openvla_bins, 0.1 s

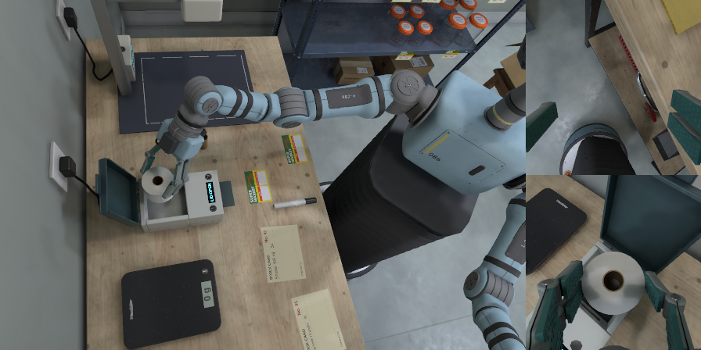R -240 9 781, -52 72 45, -76 -64 15, 71. L 373 492 791, -45 52 73, -87 -43 -24, 120. Camera 1800, 17 -41 -90

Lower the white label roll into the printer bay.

128 132 128 128 127 125 128 128 128 128 128 128 128 255
